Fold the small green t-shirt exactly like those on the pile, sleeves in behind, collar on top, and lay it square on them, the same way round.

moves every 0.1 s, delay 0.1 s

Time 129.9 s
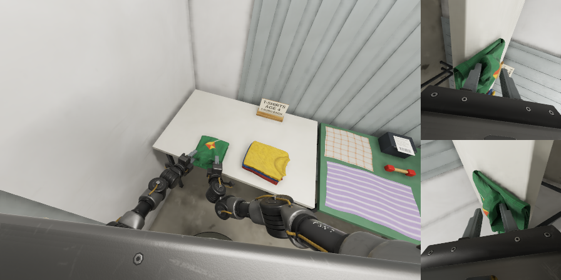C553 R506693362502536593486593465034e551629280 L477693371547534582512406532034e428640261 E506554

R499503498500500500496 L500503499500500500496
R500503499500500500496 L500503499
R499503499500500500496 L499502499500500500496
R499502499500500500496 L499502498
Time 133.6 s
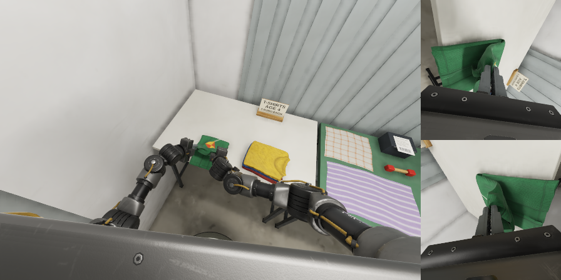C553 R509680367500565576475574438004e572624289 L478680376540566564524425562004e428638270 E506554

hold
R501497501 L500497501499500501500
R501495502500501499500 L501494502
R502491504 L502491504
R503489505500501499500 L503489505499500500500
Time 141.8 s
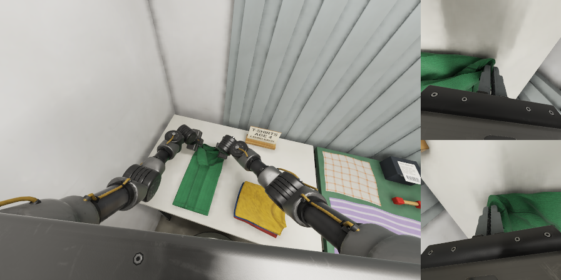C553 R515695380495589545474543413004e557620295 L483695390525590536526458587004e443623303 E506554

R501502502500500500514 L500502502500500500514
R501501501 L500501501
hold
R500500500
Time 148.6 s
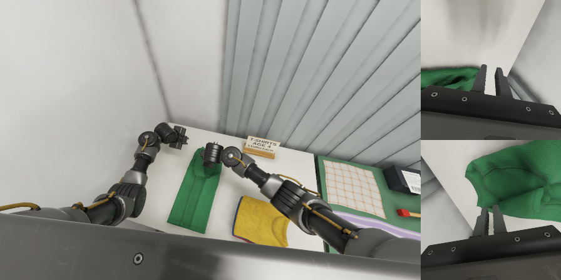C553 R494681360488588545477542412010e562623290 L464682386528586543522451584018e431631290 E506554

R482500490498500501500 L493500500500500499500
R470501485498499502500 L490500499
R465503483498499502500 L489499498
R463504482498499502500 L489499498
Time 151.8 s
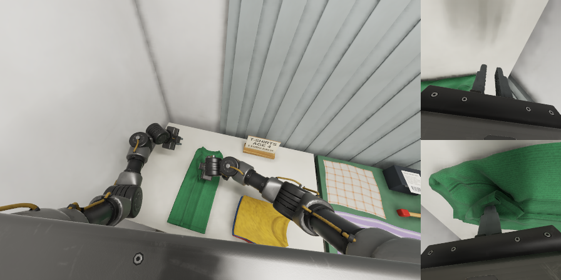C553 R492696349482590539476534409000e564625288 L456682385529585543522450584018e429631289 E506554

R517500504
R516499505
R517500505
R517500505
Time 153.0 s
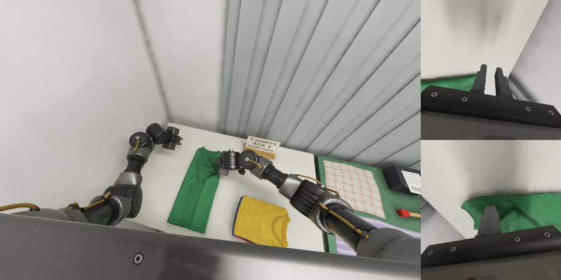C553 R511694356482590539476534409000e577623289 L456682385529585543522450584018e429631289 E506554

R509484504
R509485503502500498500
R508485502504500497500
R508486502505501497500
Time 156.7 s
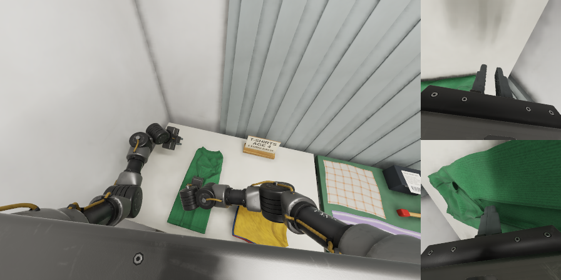C553 R484700330508582557479557421000e550623289 L456682385529585543522450584018e429631289 E506554

hold
hold
R500502498
R500502495
R499502492
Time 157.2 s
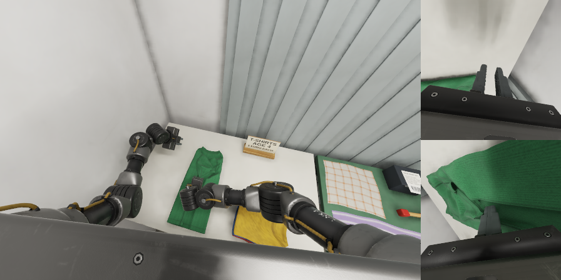C553 R484700330508582557479558421000e549623289 L456682385529585543522450584018e429631289 E506554

R498502491
R498502490
R498502490
R498502490
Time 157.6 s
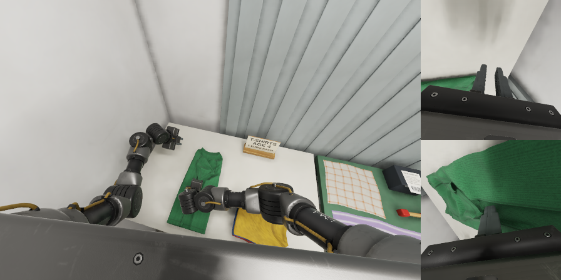C553 R483700327508581557479558421000e549624288 L456682385529585543522450584018e429631289 E506554

R498502490
R498502490
R498502490
R498502490
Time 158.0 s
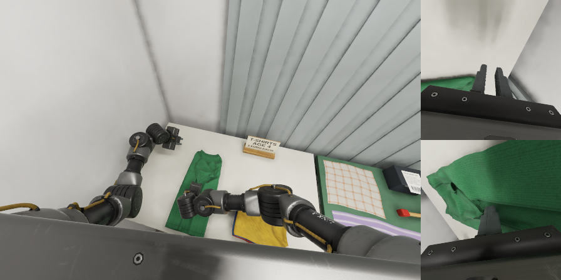C553 R482700324508581557479558421000e549624287 L456682385529585543522450584018e429631289 E506554

R498502490
R499502490
R499502490
R499502490
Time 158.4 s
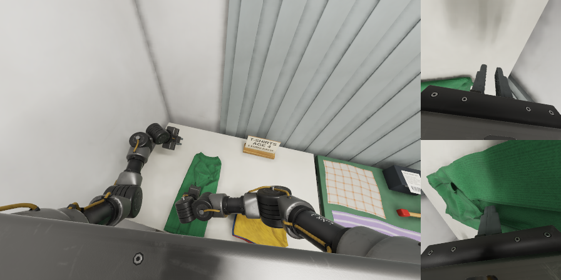C553 R482700320508581557479558421000e548625286 L456682385529585543522450584018e429631289 E506554

R498502490
R498502492
R499502494
hold
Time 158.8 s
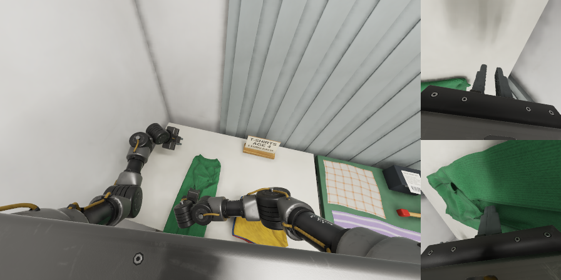C553 R481700316508581557479558421000e548625285 L456682385529585543522450584018e429631289 E506554

R500502498
hold
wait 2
R501501500
R501494501 L501500499
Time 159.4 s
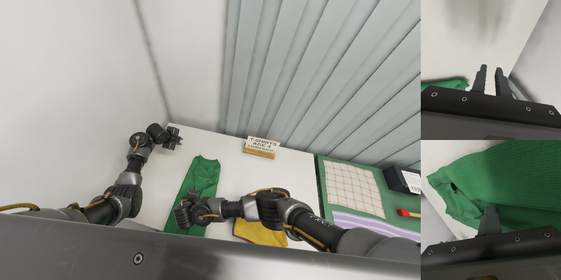C553 R480700316508581557479558421000e548625285 L456682385529585543522450584018e429631289 E506554

R502487504500499501500 L501500498
R504478509 L503500496
R506475513500499501510 L505500495500500500504
R507478516498499502509 L507500494499501500500
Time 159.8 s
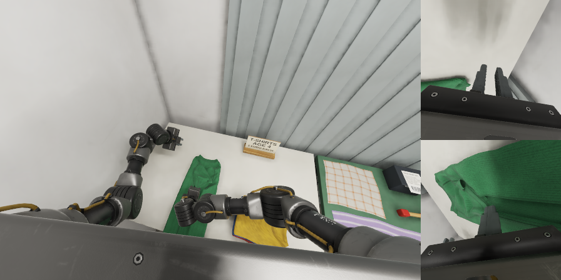C553 R482694318507582557479557421000e551625286 L457682384529585543522450584018e429632288 E506554

R510485518497499503517 L507500494498500501509
R514489522496499503500 L508500493497500501500
R516491525496499503516 L509501492497500501505
R519493527496499503500 L510502492497500501500
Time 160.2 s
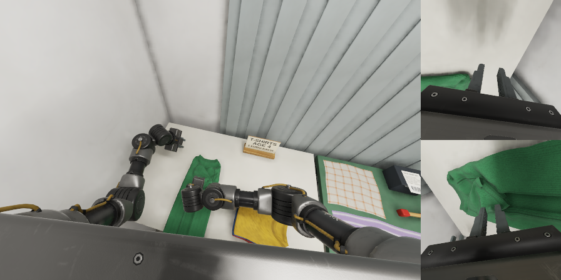C553 R486688326503585553478553418024e559625287 L460682381529587540523453585032e431632287 E506554

R520493528497499503508 L511502491497500501505
R520494529496499503500 L512502491497500501500
R520496528496499503506e511501499 L512502491497500501503
R518498526496499503500 L511503491496500501500
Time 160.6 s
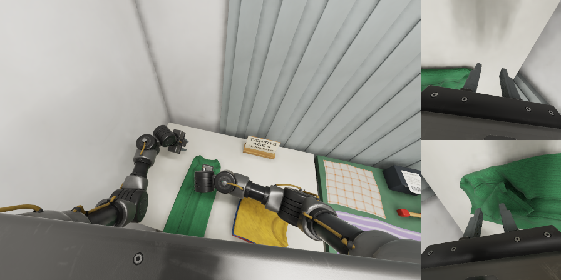C553 R494685338498588548477547414040e566627285 L465683378527589537523457587040e433633286 E506554

R518499525495499503500 L511504491495500501500
R516501523493500503500 L512504491494500502500
R515502521492500502500 L512504490494500502500
R514503520492500502500 L511505490493500503500
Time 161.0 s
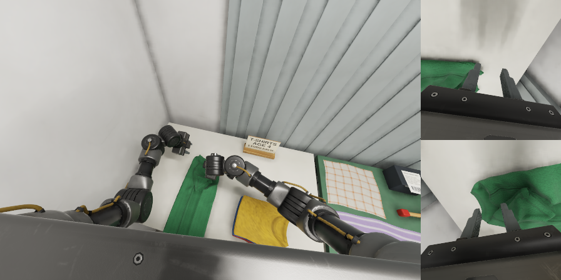C553 R501685348494591541476538411040e567627285 L469684374525592530524464590040e437633286 E506554

R514504519492500502500 L512506491492500503500
R514505518492500502500 L513507491493500503500
R513505517492500502500 L512507491493500502500
R511505514493500502500 L510506491494500502500
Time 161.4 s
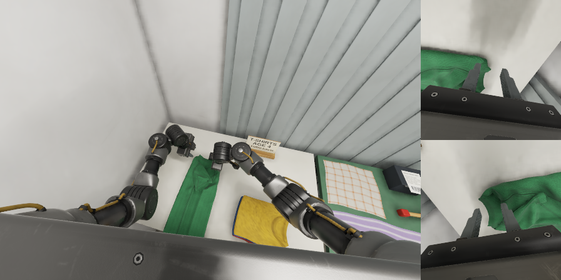C553 R506687355492595530476527407040e563626287 L474687370522595521525474593040e441631288 E506554

R507504510495501502500 L508503494496500502500
R504502505 L504502497498500501500
R501501501499500500500
hold
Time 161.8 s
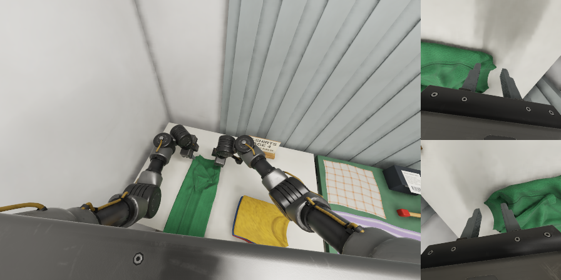C553 R509688359490597524475521405040e561623291 L477688368520597516525479595040e444631290 E506554

L500500499
hold
R500501500 L500501499499500500500
R499502498498500501500 L501503499498500501500
R498505497496500501504 L502505498496500502500
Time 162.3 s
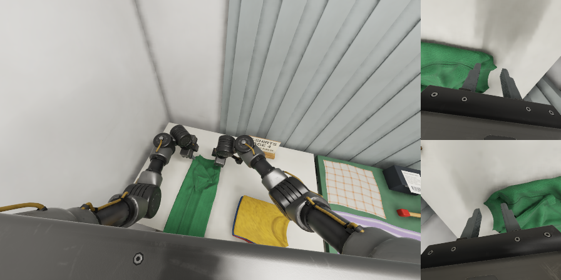C553 R509688359490597523475520405040e560623291 L477688368520597515525480595040e444631290 E506554

R497508497494500502500 L502508497494500502500
R496510497493500502507 L502509497493500502500
R496510496492500502500 L502510498493500503500
R497510496492500502503 L502510497493500503497
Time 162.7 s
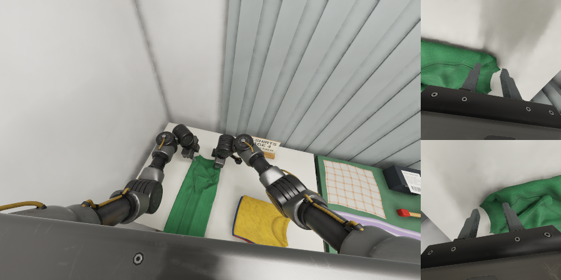C553 R508691358488598516475512404047e557621293 L478691367518598508526487596040e445628293 E506554

R498510496493500502500 L501510497493500503500
R499509497494500502500 L501510497493500502500
R499510497495500501500 L500510499495500502500
R499510499497500501500 L500510499497500501500
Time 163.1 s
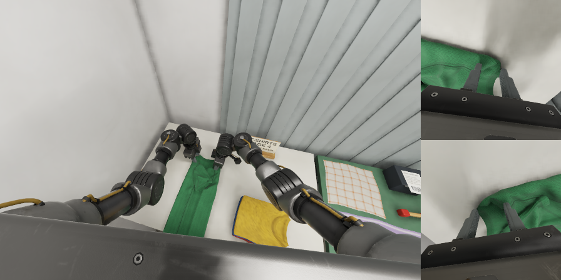C553 R507696356485599506475502403050e554617297 L478696366514599498526498597037e446625299 E506554

R500511499498500501500 L500511499498500501500
R500510499498500501500 L500510499498500501500
R500507499498500500500 L499507500498499501500
R500504500 L499505500
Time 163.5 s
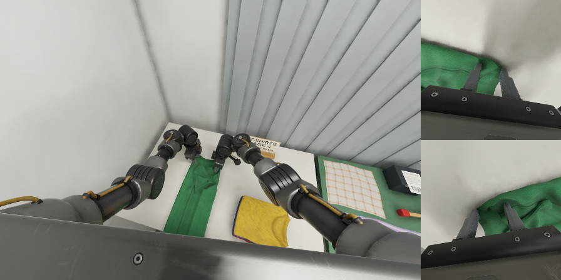C553 R507700356484599502475497403050e551615299 L478700366513599494526502597037e446622303 E506554

hold
hold
R500503499500500500494 L500503499500501500494
R499503497 L500503498
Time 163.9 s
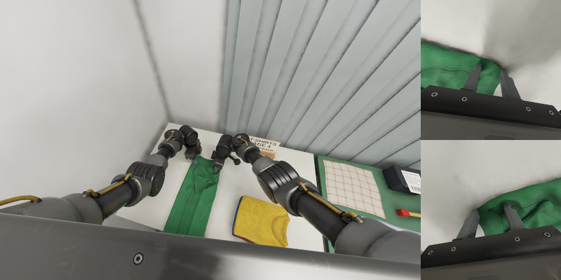C553 R507701356484599501475497403050e550613301 L478701366512599493525504597037e446621305 E506554

R499503496 L499503497500500499494
R500503496500501500494 L499503497
R500503496 L499503497500500500496
R500503496500500500494 L499503497500500500494
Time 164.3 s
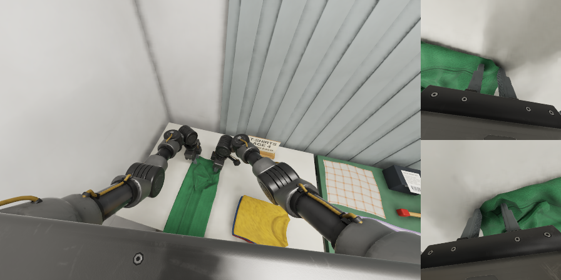C553 R506701355484599501475497403039e550615300 L478701366513599493525504597027e446622304 E506554

R500503496 L499503497500500500495
R500503496500500500494 L499503497500500500494
R499503495 L499503497
R499503496500500500494 L499504497500500500494
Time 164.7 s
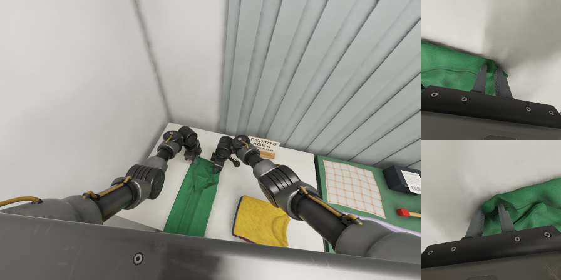C553 R506701354484599501475497403027e551616298 L478701365512599493526504597017e446622303 E506554

R499503495 L499504496
R500503496500500500494 L499503496500500500496
R500503496 L499503496
R500504496499500500494 L499504497500500500497
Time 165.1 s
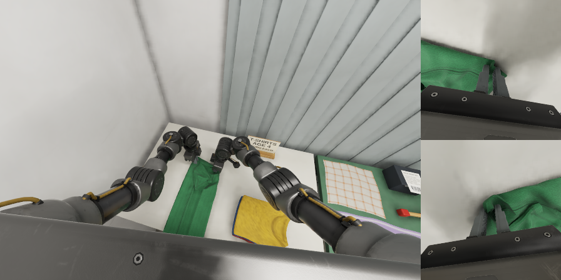C553 R505701352484599501475497403017e552617297 L477700364512599493526504597009e446624301 E506554

hold
R500504498500500499496 L499504498
hold
R501504499500500500497 L499504498499500500497
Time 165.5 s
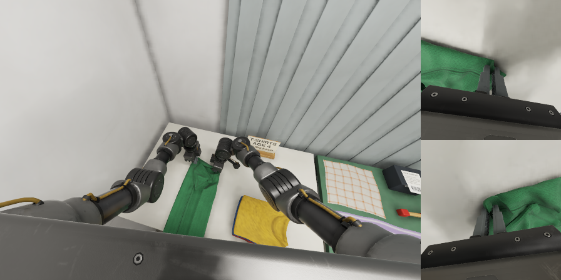C553 R505701351484599501475496403009e552618296 L477701363512599493526503597006e446624301 E506554

hold
hold
R501502500502500499500 L500503499502500499500
R501501499504500499497 L499501499504500499500
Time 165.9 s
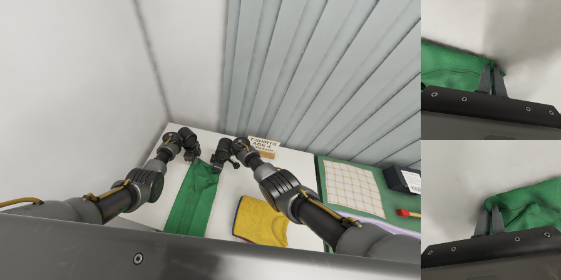C553 R505701351484599501475497403007e552618296 L477700363512599493526504597005e446624301 E506554

R501499499507500498500 L499499498507500498504
R501497499509500498504 L499497498508500497500
R501495498510500498500 L499495498510500497500
R501494498510500498500 L499494498510500497500
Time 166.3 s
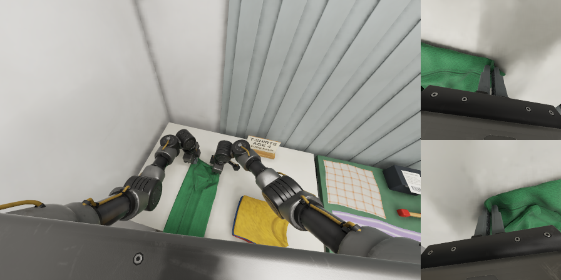C553 R505700351486599509475505403006e555622291 L477700362515599501526495596005e444628294 E506554

R500494498510500498500 L499495497510500497500
R500495497510500498500 L499495498510500497500
R500495497510500498500 L498495497510500497500
R499494497510500497500 L499494497510500497500
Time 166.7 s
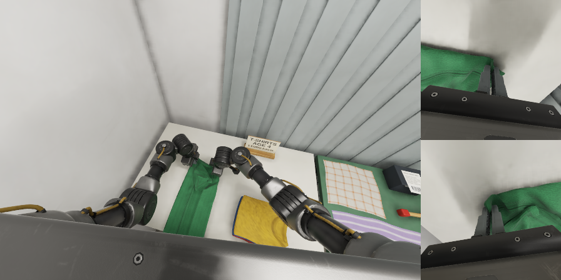C553 R506697350488597523475520405006e562627285 L477697361519597515525481595005e440633285 E506554

R499494497510500497500 L499494497510499497500
R499494497510500497500 L499494496510500497500e485508478
R499494496510500498500 L498495495510500497500e484507477
R499494496510500497500 L498495495510500498500e482506479
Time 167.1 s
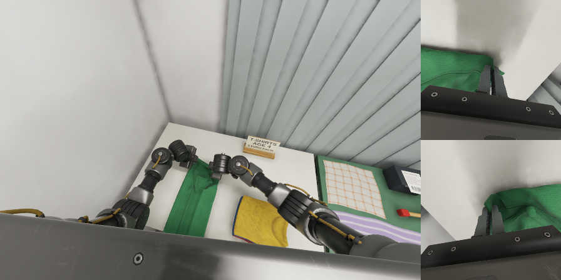C553 R505695349492593537476534409006e568628283 L477695360522593529524466591005e434637276 E506554

R499495495510500497500 L498495495510500497500e481504480
R499495495510500497500 L498495494510500497500
R498495494510500498500 L498496493510500497500
R498497493510500498500 L499497492510500497500
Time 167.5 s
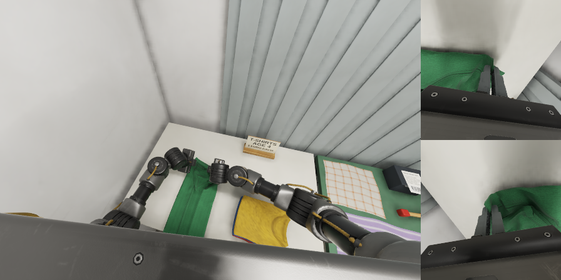C553 R505693347495587549478547415006e574627285 L476693358526587541523453585005e427639268 E506554

R498497493510499498500 L498497491510500497500
R498497492510499498500 L497497491510500497500
R498497491510499498500 L497497490510500497500
R497497490510499498500 L496497488510499498500
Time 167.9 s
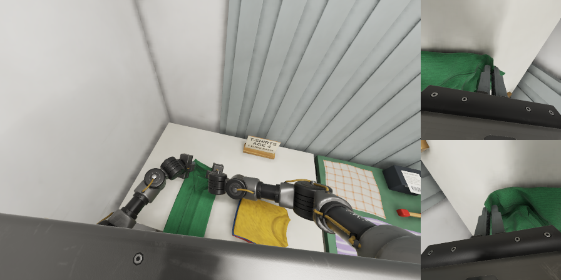C553 R504691344497579561479559422006e576622290 L475691354529580553521441578005e420640259 E506554

R497497489510499498500 L496497486510499498500
R497497488509499498500 L496497486510500498500
R498498490508500498500 L497498489509500497500
R498499493506500498500 L498499492506500498500
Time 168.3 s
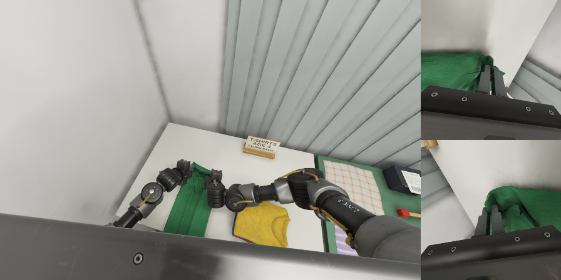C553 R503690340498570572482570431006e572617298 L474690349531571563518430569005e414639250 E506554

R500500496 L499500496503500499500
hold
hold
hold
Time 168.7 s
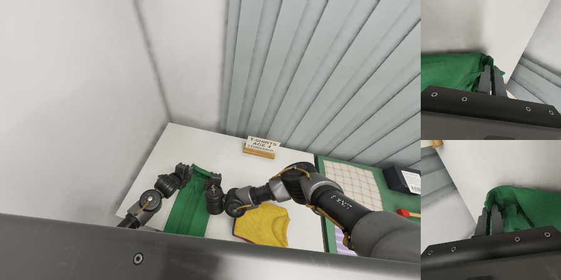C553 R503690338499566575483574435006e569615300 L473690347532567567517426565005e413639246 E506554

hold
B496500501
B483500503
B467500507
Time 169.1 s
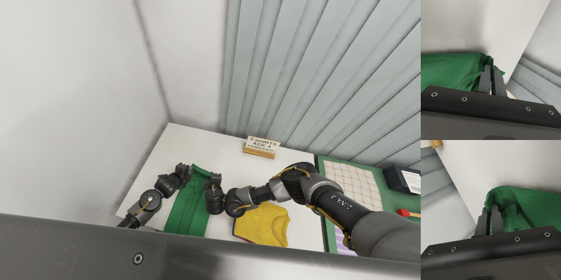C553 R502690337499566575483574435006e569615300 L473690347532567567517426565005e413639246 E506554

L499497495 B455500510
B450499512
R499498497501500500500 B453499511
B464500507
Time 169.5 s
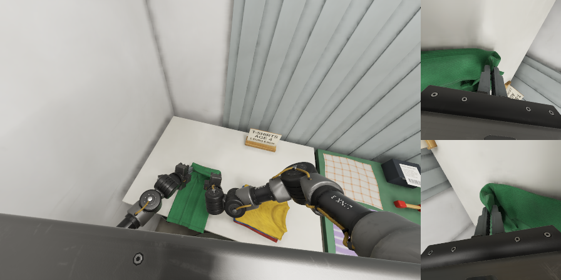C553 R502690338499566575483574435006e569615301 L473690347532567567517426565005e413639247 E506554

B482500502
hold
hold
hold
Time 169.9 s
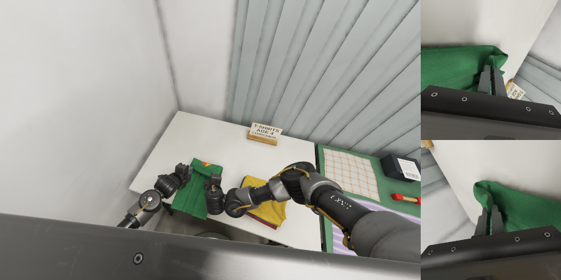C553 R502690338499565576483574435006e568615301 L473689347532566567517426565005e413639247 E506554

hold
L500498497501500500500
L500500499
hold
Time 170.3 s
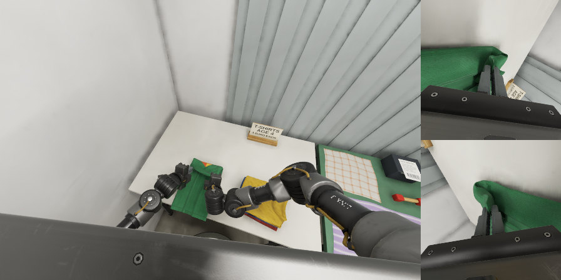C553 R502690338499566575483574435006e569615301 L473690347532566567517426565005e413639247 E506554

hold
hold
hold
B497500501
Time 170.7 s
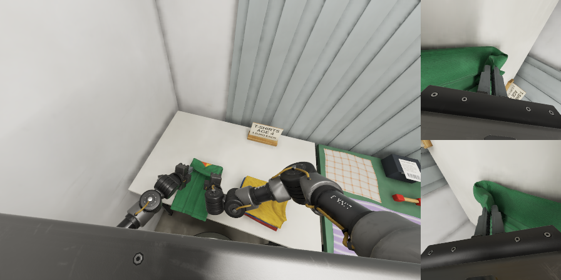C553 R502690337499566575483574435006e569615300 L473690347532566567517426565005e413639245 E506554

B487500505
B472500510
B457499515
B448499519
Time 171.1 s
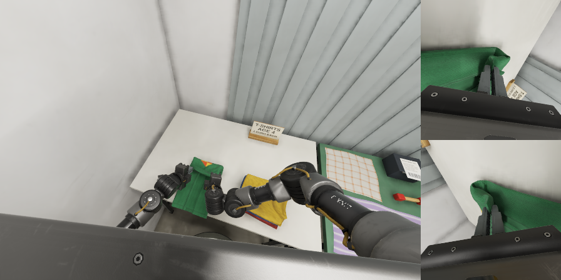C553 R502690336499566575483574435006e568615298 L473690345532567567517426565005e413639243 E506554

B445499519
B450499517
B460499514
B476500508
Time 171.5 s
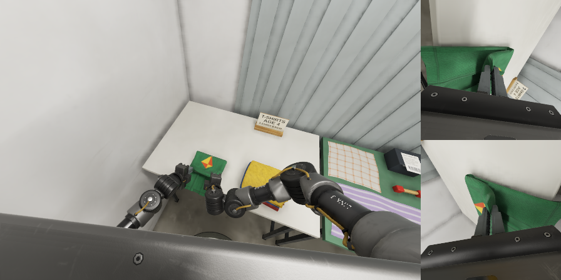C553 R503690338499565576483574435006e569615302 L473690348533566568517425564005e413639248 E506554

hold
hold
hold
hold
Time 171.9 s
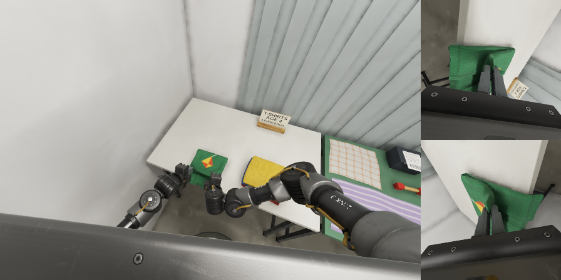C553 R502690338499566576483574435006e569615301 L473690347532566568517426565005e413639246 E506554

hold
hold
hold
hold
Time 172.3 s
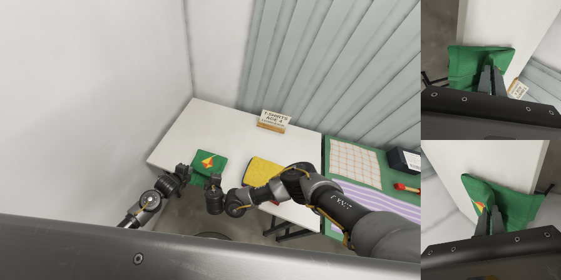C553 R502690338499566575483574435006e569615301 L473690347532566567517426565005e413639246 E506554

hold
Re501506494
Re502513486
Re501517481
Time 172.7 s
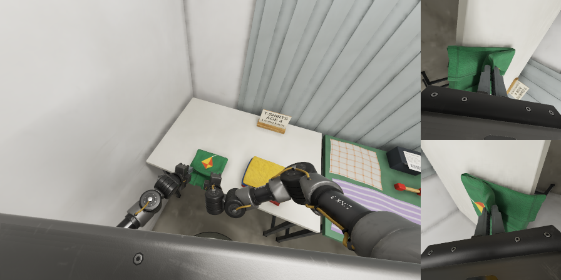C553 R502690338499566575483574435006e569616299 L473690347532566567517426565005e413639246 E506554

R500500500e499517479
Re498518477
Re497519474
Re496520471
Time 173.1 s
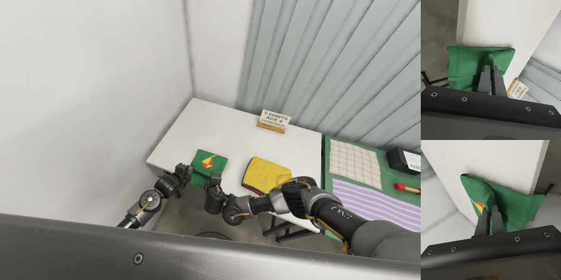C553 R502690338499566575483574435006e569623291 L473690347532566567517426565005e413639246 E506554

Re495520468
Re493519466
Re491518464
Re489517463
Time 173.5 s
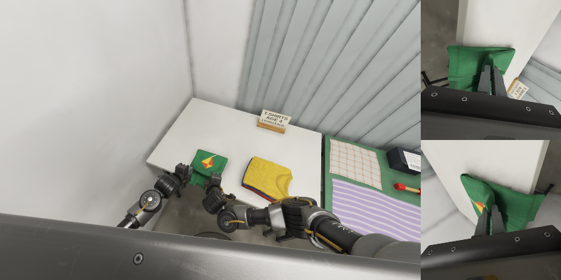C553 R502690338499566575483574435006e568631278 L473690347532566567517426565005e413639246 E506554

Re487516462
Re486512466
R500499500
hold
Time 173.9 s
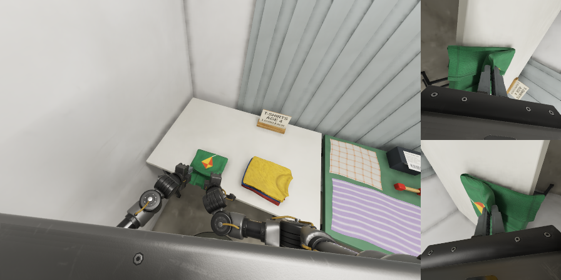C553 R502690338499566575483574435006e563637263 L473690347532566567517426565005e413639246 E506554

hold
hold
R499501499501501500500 L500501499501501500500
R499502498502502499500 L499502498502502499500
